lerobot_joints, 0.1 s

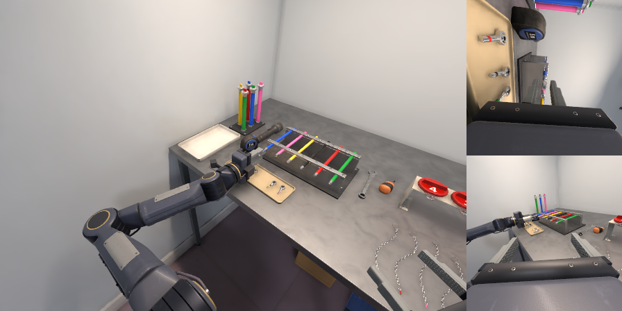R joints 5 -3 0 142 102 53 32, 375 -68 145, 58 81 -7, 81 -58 -3, 110. L joints -91 -78 -83 119 18 -28 156, 559 373 75, 100 -6 -1, 1 0 100, 24. Torso joints 340. Camera 37 56 546, 60 50 -62, 64 -77 0
{"right_j1.pos": 5.2, "right_j2.pos": -3.0, "right_j3.pos": 0.5, "right_j4.pos": 142.2, "right_j5.pos": 101.9, "right_j6.pos": 53.3, "right_j7.pos": 32.3, "right_grip.pos": 100, "left_j1.pos": -91.3, "left_j2.pos": -78.1, "left_j3.pos": -83.1, "left_j4.pos": 118.7, "left_j5.pos": 18.3, "left_j6.pos": -27.7, "left_j7.pos": 156.0, "left_grip.pos": 22, "t1.pos": 340.1}

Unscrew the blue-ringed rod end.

{"right_j1.pos": 5.2, "right_j2.pos": -3.0, "right_j3.pos": 0.5, "right_j4.pos": 142.2, "right_j5.pos": 101.9, "right_j6.pos": 53.3, "right_j7.pos": 32.3, "right_grip.pos": 100, "left_j1.pos": -91.2, "left_j2.pos": -77.6, "left_j3.pos": -83.3, "left_j4.pos": 118.7, "left_j5.pos": 18.7, "left_j6.pos": -27.6, "left_j7.pos": 155.9, "left_grip.pos": 23, "t1.pos": 340.1}
